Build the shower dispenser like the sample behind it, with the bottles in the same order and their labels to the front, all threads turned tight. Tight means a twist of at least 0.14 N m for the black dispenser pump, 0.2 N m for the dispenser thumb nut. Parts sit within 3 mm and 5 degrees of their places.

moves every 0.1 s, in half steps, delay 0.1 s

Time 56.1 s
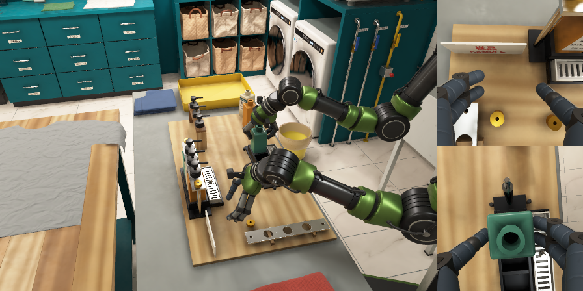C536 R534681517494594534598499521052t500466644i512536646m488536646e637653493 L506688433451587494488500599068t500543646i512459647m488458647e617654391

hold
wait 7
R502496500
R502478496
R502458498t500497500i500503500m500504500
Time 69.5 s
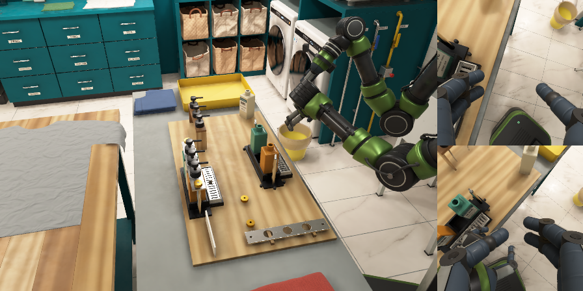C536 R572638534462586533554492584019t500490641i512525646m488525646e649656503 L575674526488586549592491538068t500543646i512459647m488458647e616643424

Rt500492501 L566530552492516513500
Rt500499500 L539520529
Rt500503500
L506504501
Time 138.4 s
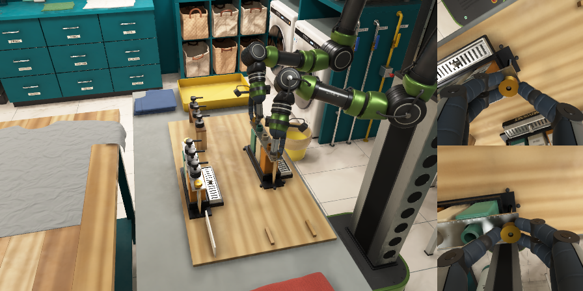C536 R532671530500600501492500600015t500482645i512514645m488514646e612627573 L543671476501600501457501410016t500517644i512483647m488485645e634627473

R502496500500646502500t500516494i500489497m500488496 L502496500500644504500t500483492i500518493m500511495
R500496502500638504500t500512495i500492497m500490496 L502496500500638504500t500486494i500514495m500509497
R500496500498602504500t500504499i500497499m500497499 L500496498500602504500t500495498i500504498m500503499
R500496500498552504500t500499500i500501500m500501500 L500496498500552504500t500501500i500499500m500499500
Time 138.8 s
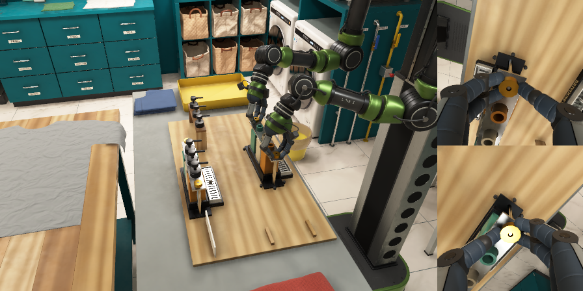C536 R532671530502600501565498576015t500482645i512514646m488514646e622628576 L543671476502600500406502467015t500517644i512484646m488485645e644628471

R500498500500482504500t500498500i500503500m500502500 L500496498500482504500t500502500i500498500m500498500
R502498500500422502500t500497500i500504500m500503500 L502498498500424502500t500503500i500497500m500497500
R502498500500384500500t500497500m500503500 L500498498500384502500
R502498498498364500500 L500498498500364502500
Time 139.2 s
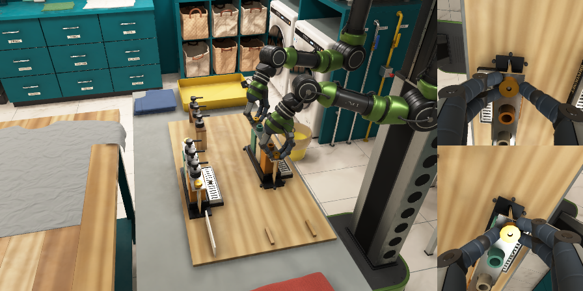C536 R532671531500600500570499571021t500479645i512517646m488517646e623628576 L543671476501600500404501473021t500520644i512482647m488482646e645628470

R500498498498358502500 L500498500500358502500
R500498498496356502500i500502500m500502500 L500496500498356502500t500499500
R500498498496356500500 L500496500498356502500t500500501i500498500m500498500
R502498498498362500500t500503500i500497500m500497500 L500496498498362500500t500499501i500504500m500502501
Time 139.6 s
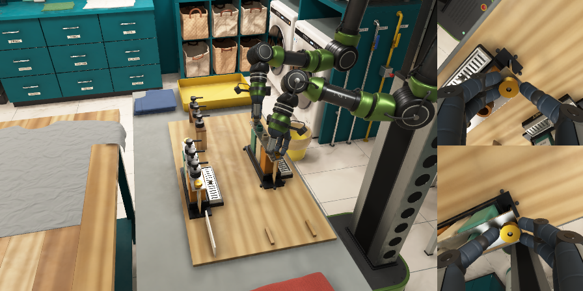C536 R532671531500600501502499600025t500477645i512519646m488519647e614628574 L544671476501600501448501414023t500521644i512480647m488481646e636628473

R502496498498398500500m500496500 L502498498498398500500t500497501i500505500m500503501
R504496498498448498500t500504500 L502498498498448500500
R504498500500518498500t500504500 L502498500498518500500t500498499i500503499m500501499
R502498500500578500500t500504499i500497499m500496499 L502498500500578500500t500491496i500509496m500506497
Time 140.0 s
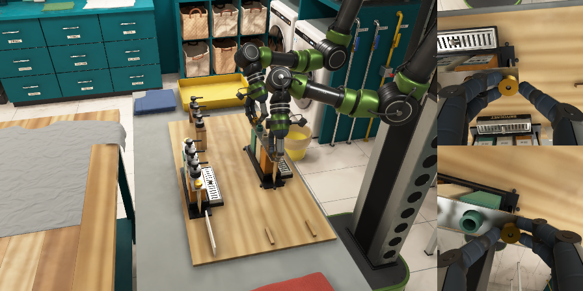C536 R532671530500600500445500583020t500480645i512517646m488517647e604626571 L543671475500600500507500400020t500519645i512481647m488483647e627625475

R502498500500618500500t500510496i500492497m500490496 L502500500500618500500t500485493i500514494m500511495
R502498500500636500500t500516493i500488495m500487495 L502498500500636500500t500489495i500511496m500508497
R500498500500642502500t500516493i500488495 L500496500500642502500t500485493i500513495m500510496
R500498500500644502500t500517492i500487495m500488495 L502496500500644502500t500481491i500516493m500514494
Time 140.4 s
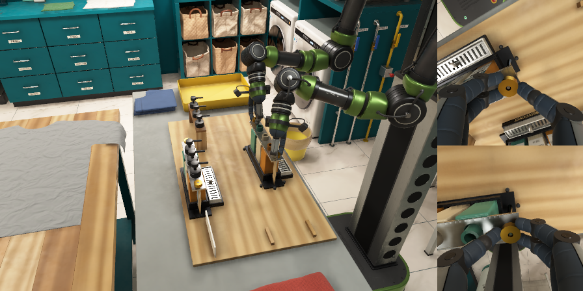C536 R532672530501600501502499600015t500482644i512514645m488514646e615628574 L543671476501600501449501414015t500516644i512483646m488485645e637628472

R500496500500644504500t500518492i500486495m500486495 L502496500500646504500t500478489i500519492m500517493
R500496502498638504500t500514494i500489496m500489496 L502496500500638504500t500482492i500516494m500514495
R500496500497602506500t500505499i500496499m500496499 L500496498499602506500t500494498i500505499m500504499
R500496500498552504500t500499500i500501500m500501500 L500496498500552504500t500501500i500499500m500499500
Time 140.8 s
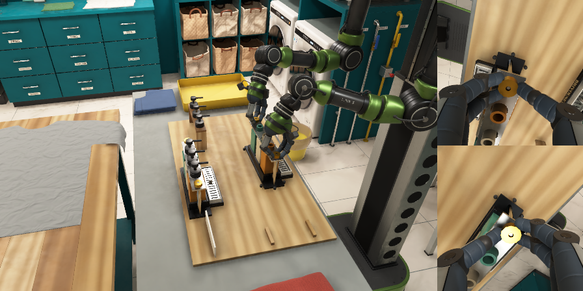C536 R532672530502600501565498576014t500483644i512514645m488514646e622628576 L543671476502600500406502467014t500516643i512484645m488486645e644628471

R502496500500482502500t500498500i500502500m500502500 L502496498500482504500t500502500i500497500m500498500
R502498500500422502500t500497500i500503500m500503500 L502498498500424502500t500502500i500497500m500497500
R502498500500382500500 L502498498500384500500
R500498498498364502500 L500498498500364502500i500499500
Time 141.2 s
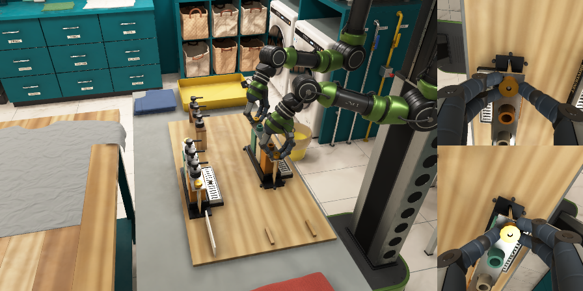C536 R532671531501600500570499571020t500479644i512517646m488516646e623628576 L543671476501600500404501473020t500519644i512481646m488483645e645628470

R500498498498358502500 L500498498500358502500
R502498498498356502500 L500496500498356502500
R502496498498356500500 L500496500498356502500
R502496498498362500500t500502501i500498501m500498501 L500496498498362500500t500500502i500503501m500502501
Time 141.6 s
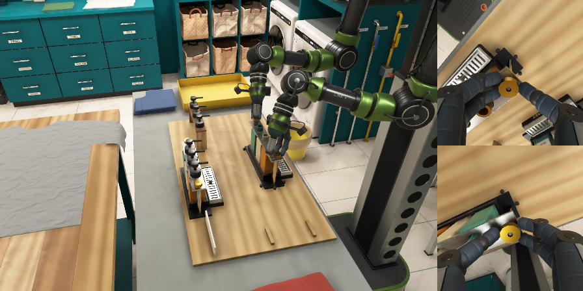C536 R532672531500600501502499600022t500479644i512518646m488518646e614628574 L544671476501600501448501414021t500519644i512480646m488481646e636628473

R502496498498398498500 L502498498498398500500t500504502i500504501
R502498498498448498500t500503501m500498500 L502498498498448500500t500503501m500503501
R504498500498518498500t500504499i500497499m500496499 L502498500498518500500t500490496i500508497m500507498
R502498500500578500500t500512495i500490496m500489496 L502498500500578500500t500477490i500517493m500515494
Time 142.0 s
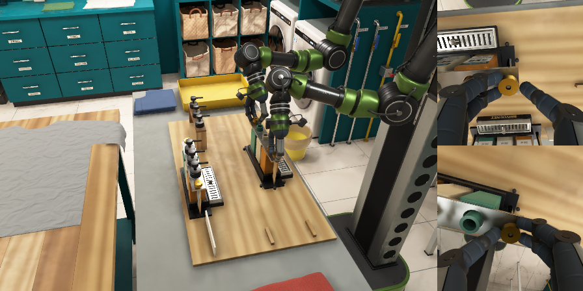C536 R532671530500600500444500583020t500480646i512517647m488517647e604626571 L543671475500600500507500400022t500522646i512482647m488483647e627625475

R502500500500618500500t500508496i500493497m500492497 L502498500500618500500t500472486i500522490m500520491
R502498500500636500500t500506497i500495498m500494497 L502498500500638500500t500479490i500519491m500516493
R502498500500644502500t500509497i500494498m500492497 L502496500500644502500t500484494i500516494m500512495
R502498500500646502500t500516494i500490496m500487495 L502496500500646502500t500482492i500517493m500514494
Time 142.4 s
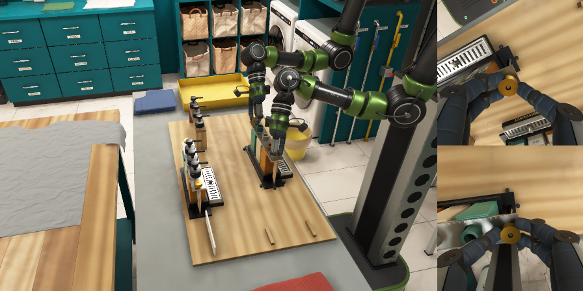C536 R532672531501600501492499600017t500481644i512515646m488516646e612627573 L543672476501600501458501409014t500516643i512484646m488486645e634627473

R502498500500646504500t500522490i500484494m500483493 L502496500500646504500t500480491i500519492m500515493
R500496500498638504500t500517493i500488495m500487495 L502496498499638506500t500484493i500515494m500512495
R500496500497602506500t500505499i500496499m500496499 L502496498499602506500t500494498i500505498m500504498
R500496500498552504500t500498500i500502500m500501500 L500496496499552506500t500501500i500499500m500499500
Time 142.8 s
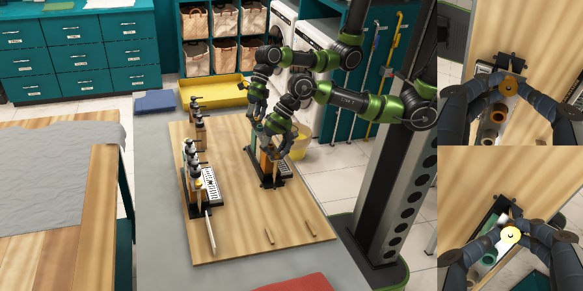C536 R532672531502600501565498576015t500482644i512514645m488514646e622628576 L543671476502600501406502467014t500516643i512484646m488486645e644628471

R500496498500482502500t500497500i500503500m500503500 L500496496500482504500t500502500i500498500m500498500
R500498498500422502500t500497500i500504500m500503500 L502498496500424502500t500503500i500497500m500497500
R500498498500384500500t500498500 L500498496500384500500
R500498498498364502500t500499500i500503500m500503500 L500498498500364500500
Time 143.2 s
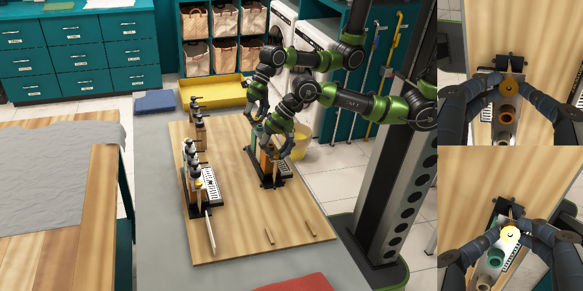C536 R532672531501600501564499577022t500479644i512518646m488517646e621628576 L544671476501600500406501465021t500520644i512481646m488483646e643628471

R500498498498358502500i500503500m500504500 L500498498498358502500
R500498498496356502500 L500496500498356502500
R502498498496356500500 L500496500498356502500t500498500
R502496498498362500500t500501502i500497501m500497501 L500496500498362502500t500500502i500504500m500502501
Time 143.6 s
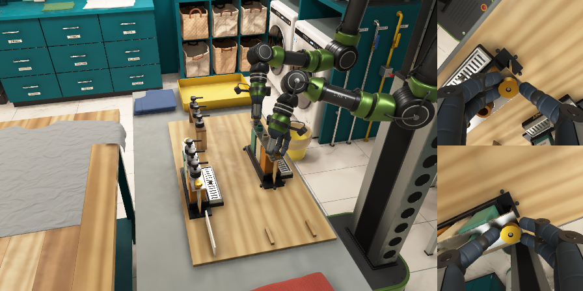C536 R532672530500600501502499600025t500478644i512520646m488520646e614628574 L544671475501600501448501414023t500520644i512480646m488481646e636628473

R502496498498398498500t500502501 L502498498496398500500t500499502m500503501
R504496498498448498500t500503501i500496500m500495500 L502498498498448500500t500498501
R504498500500518498500t500501500i500499500m500499500 L502498500498518500500t500496499i500504499m500503499
R504500500500578500500t500511496i500492497m500492497 L502498500500578500500t500485493i500512495m500511495
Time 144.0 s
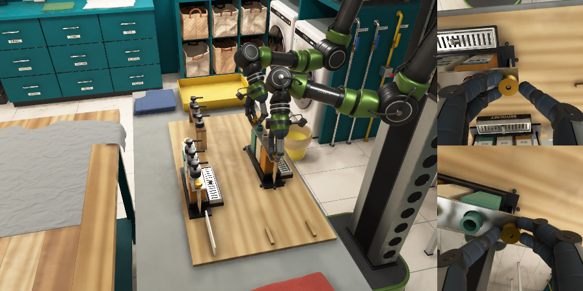C536 R532671530500600500445500583021t500479646i512518647m488518647e604626571 L543671475500600500507500400020t500519646i512482647m488483647e627625475

R502500500500618500500t500516493i500489495m500488495 L502498500500618500500t500478488i500519492m500517492
R502498500500636502500t500517493i500489496m500487495 L502498500500636500500t500484492i500514494m500511495
R500498500500642502500t500518492i500487495m500486494 L502496500500642500500t500485494i500515495m500512496
R500498500500644502500t500523489i500484493m500482492 L502496500500646502500t500481492i500518493m500515494
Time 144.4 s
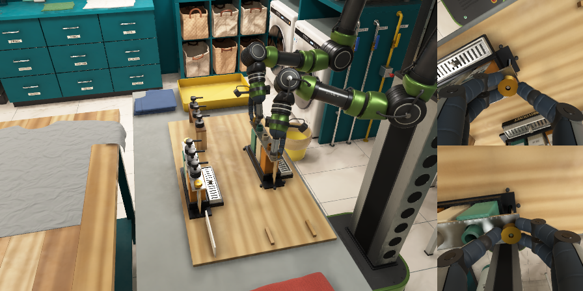C536 R532672530501600501492499600016t500482644i512515645m488516646e612627573 L543672476501600501458501409014t500516643i512483646m488485645e634627473

R502498502500646502500 L502496500500646504500t500477489i500521491m500518492
R500496500498638504500t500524489i500483493m500480492 L502496498499638506500i500520492m500518493
R500496500497600506500i500483493m500479491 L500494498499600506500t500478489i500519492m500517493
R500496498497558506500 L500494496499558506500t500479490m500516494
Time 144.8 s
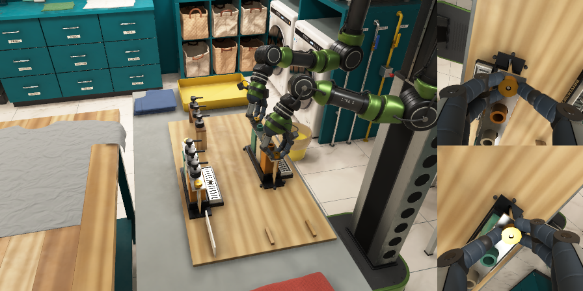C536 R531672531502600501565498576015t500483644i512514645m488516646e622628576 L543672476502600500406502467014t500516644i512484646m488486645e644628471

Lt500480491i500518493m500515494
Rt500521490i500486494m500481492 Li500517493
Rt500518492i500488495m500482493 Lt500481491m500514494
Rt500520491i500487495m500481492 Lt500481492
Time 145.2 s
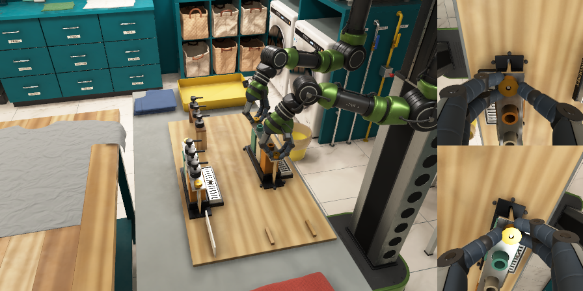C536 R531672531500600499582500557014t500483644i512513645m488516646e624629576 L543672476500600500400500491014t500516644i512484646m488486646e646629470

R502496496500494500500t500516493i500490496m500485494 L502496496500494500500t500486494i500513495m500511496
R504498497500468500500t500505498i500496498m500495498 L504496497500460500500t500495499i500504499m500504499
R506498497500436500500t500499500i500501500m500501500 L504496497500422500500t500501500i500499500m500499500
R506498497500412500500t500498500i500501500m500502500 L502496496500390500500t500502500i500498500m500498500
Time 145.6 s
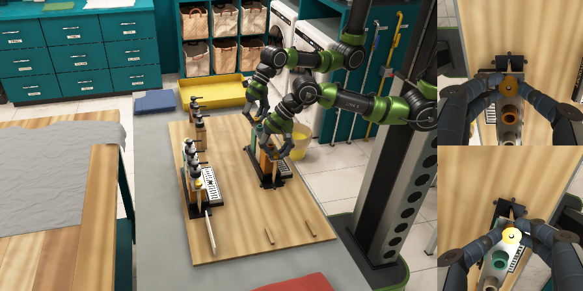C536 R531671531500600500579500561016t500483644i512515645m488517646e624629576 L543671476500600500401500486015t500517644i512484646m488486646e646628470

R504498497500400500500t500497500i500502500m500503500 L502498496500376502500t500502499i500496500m500497500
R504498498498396502500 L502498496498370502500
R502498498498396502500 L500498498498370502500m500499499
R502498500498396500500t500501500i500499499 L500496500498368502500
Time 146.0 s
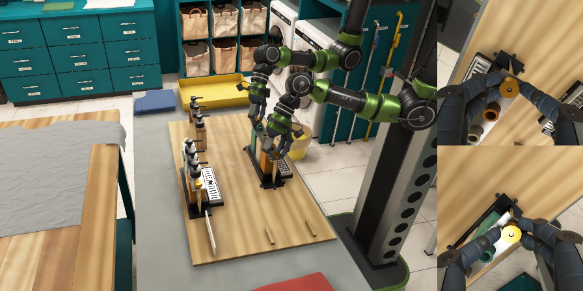C536 R532672530500600500533500594023t500479644i512518646m488520646e618628575 L544671475501600501435501424022t500520644i512480646m488481646e637628472

R500498500498400500500t500501502i500498501m500497501 L500496500498374502500t500500501i500503500m500499500
R500498500498426500500t500502502i500498501m500496501 L500496500498408500500t500499502i500504501m500498501
R502498498498462500500t500503501 L500498498498454500500m500498501
R504498498500514500500t500509496i500493497m500493497 L502498500500518500500t500497501i500499500
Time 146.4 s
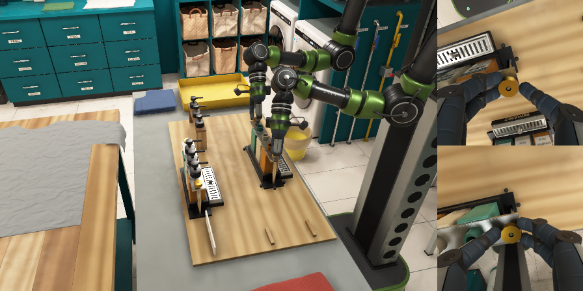C536 R532671530500600500484500599020t500480646i512517647m488518647e611627573 L543671475500600500491500400022t500520645i512482647m488480646e629626475

R504500500502558500500t500519491i500485494m500485494 L502498500500572500500t500498499i500504498m500503499
R504498500502586500500t500519490i500485493m500484493 L504498500500608500500t500490496i500510496m500509497
R504498500500600500500t500514494i500490496m500487495 L502498500500624500500m500509497
R504498500498606500500t500516493i500490496m500482493 L502498500500628502500t500491496i500509497
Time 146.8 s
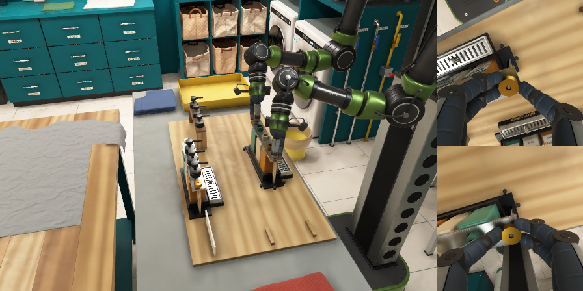C536 R531671530500600501506499600016t500483644i512513645m488519647e614628574 L543671476501600500464501407018t500517645i512483646m488483646e633627473

R504498500498608502500t500518491i500487494m500481492 L502498500500630502500t500489496i500510497m500507498
R504498498500608502500t500519491i500486494 L502496500500630504500t500487494i500511496m500509497
R504498498500602502500t500516493i500488495m500484494 L502496500500624504500t500489496i500509497m500508498
R504498497498574504500t500505498i500496499m500495498 L500496500500592504500t500496499i500503499m500502499
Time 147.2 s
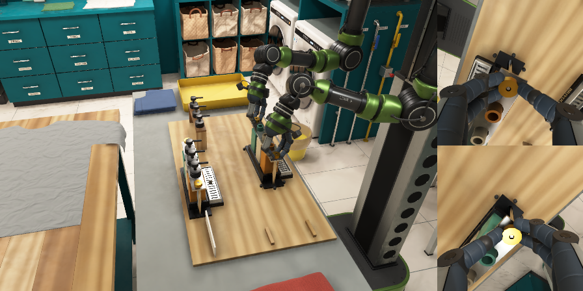C536 R531672531501600501565499576014t500484643i512513645m488517646e622628576 L543671476502600500408502461015t500516644i512484646m488484645e644628471

R502498496498540504500t500499500i500501500m500501500 L500496498502546504500t500501500i500499500m500499500
R504498497498488502500t500498500i500502500m500502500 L502498498502484502500t500502500i500497500m500497500
R504498497500444500500t500498500i500503500m500503500 L502498498500430500500t500503500i500497500m500497500
R504498497500414500500 L502498498500394500500
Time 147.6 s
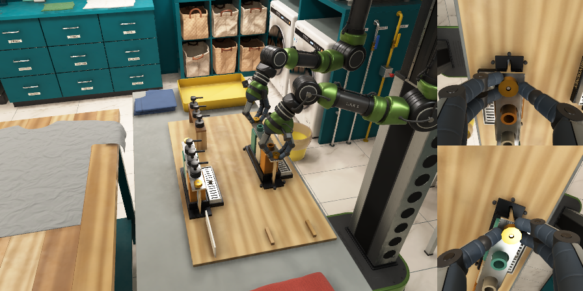C536 R532671531500600500577500564020t500481644i512516646m488519646e623628576 L543671476500600500402500481020t500519645i512482646m488482645e645628470

R502498498500402502500 L502498498500376500500m500499500
R500498498498396502500 L500498498498370502500
R500498500498396502500 L500498500498368502500i500499500
R500498500498394500500 L500498500498368502500t500501500i500498500m500499500
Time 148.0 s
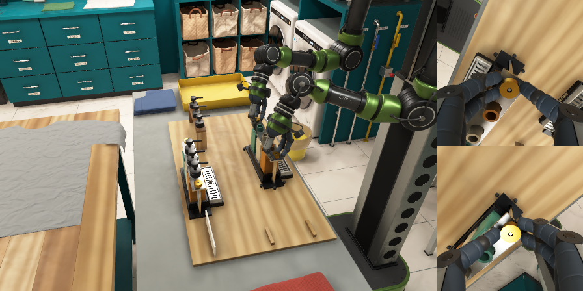C536 R532672530500600501540499591022t500480644i512518646m488521646e620628575 L544671475501600501428501431023t500521645i512481646m488481645e640628472

R502498500498400500500t500500502i500498501m500497501 L500496500498374502500t500498501i500503500m500502501
R502496498498426500500t500496502 L502496498498408500500t500497501
R502496498498462500500t500497501m500496500 L502496500498452500500m500503501
R502498498500512500500t500505499i500496499m500497499 L502498500498516500500t500498499i500501500m500501500
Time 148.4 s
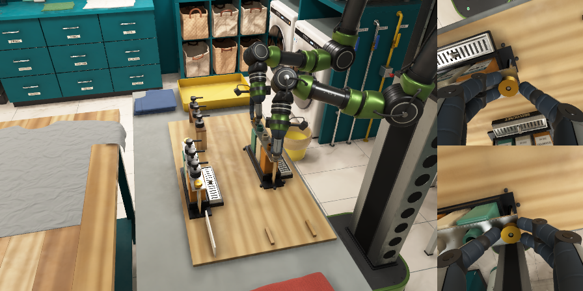C536 R532671530500600500488500599022t500479645i512517647m488519647e612627573 L543671475500600500487500401021t500519645i512482646m488481646e630626474

R502500500500556500500t500518493i500487495m500488495 L502498500500570500500t500490495i500508497m500508497
R502498500500586500500t500527486i500479490m500480491 L502498500500608500500t500484492i500512495m500512495
R504498500500600500500t500522489i500483492m500483492 L502498500500624500500t500486494m500510496
R504496500500606500500t500522489i500482492m500482492 L502498500500630502500t500483493i500514495m500513495
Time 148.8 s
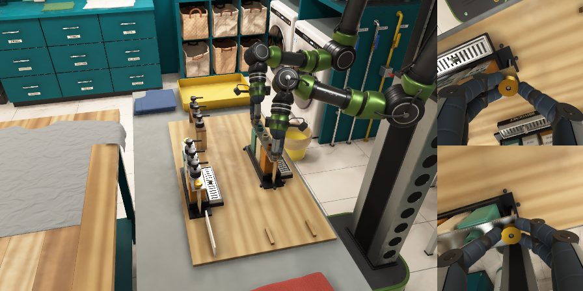C536 R532672530500600500506500600015t500483644i512514646m488516646e615628574 L543672475501600500465501406016t500516644i512483646m488483646e633627474

R502496500500606502500t500523489i500482492m500480492 L502496500500632502500t500479490i500518493m500517493
R502496500500606502500t500524488i500481491m500480491 L502496500500632504500t500476488i500520492m500519492
R502496500500602504500t500519492i500486494m500484494 L502496500500626504500t500482491i500515494m500514494
R502496498498576504500t500506497i500495498m500494498 L500496498500592504500t500494498i500505499m500504499
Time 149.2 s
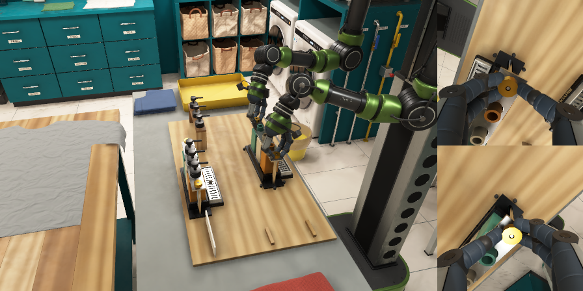C536 R532672531501600501559499581014t500483643i512513645m488516645e621628576 L543672476502600500412502453014t500516644i512484645m488484645e642628471

R502496498498540504500t500499500i500501500m500501500 L500496498500548504500t500501500i500499500m500499500
R502498498498488502500t500498500i500502500m500502500 L502496498500484502500t500502500i500497500m500497500
R502498496500444500500t500498500i500502500m500503500 L502498498500430502500t500502500i500497500m500497500
R504498497500414500500 L502498498500394502500
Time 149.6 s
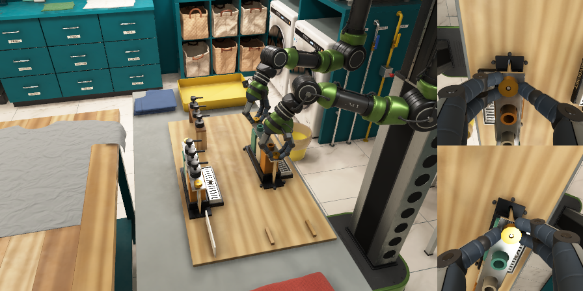C536 R532672531500600500579500561019t500480644i512515646m488518646e624629577 L543671476501600500401501485019t500518644i512482646m488482646e645628470

R502498498500402502500i500501500m500501500 L502498498500378502500
R502498498498396502500 L500498498500372502500
R500498498498394502500t500501500 L500498498500368502500
R500496500498394500500 L500498500498368502500
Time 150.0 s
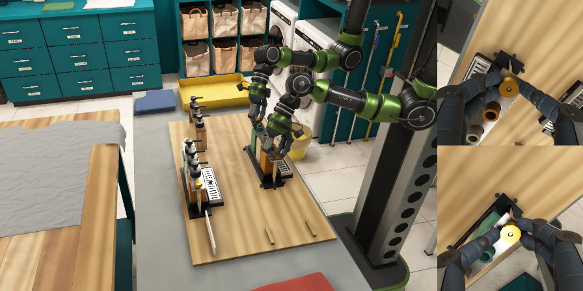C536 R532672530500600500541499591022t500479644i512517646m488519646e620628575 L544671475501600501428501431022t500520644i512481646m488481646e640628472

R500496500498400500500t500496502i500502501m500498501 L500496500498374502500t500499501i500503501m500502501
R500496500498426500500m500497501 L500496500498408500500t500498502m500503501
R502498498498462500500 L502496498498452500500t500498501i500500501m500504500
R504498498500514500500t500511496i500491497m500493497 L502498498498516500500t500496498i500504498
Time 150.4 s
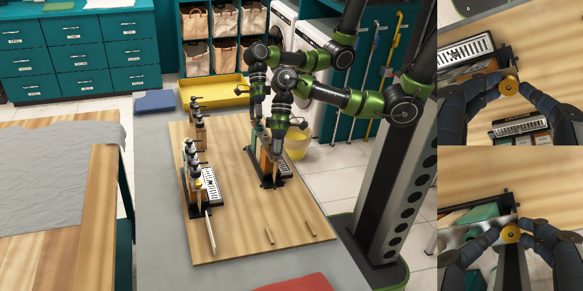C536 R532671530500600500488500599024t500477645i512519647m488518646e612627573 L543671475500600500487500401021t500519645i512481647m488481647e630626474

R504498500500556500500t500523490i500482493m500485493 L504498500500572500500t500488494i500512495m500509496
R502498500500586500500t500530485i500477490m500478490 L502498500500608500500t500486493i500514494m500511495
R502498500500600500500t500520491i500485494m500484494 L502498500500624500500i500514495
R502496500500604502500 L502498498500630502500t500483492i500517493m500512495
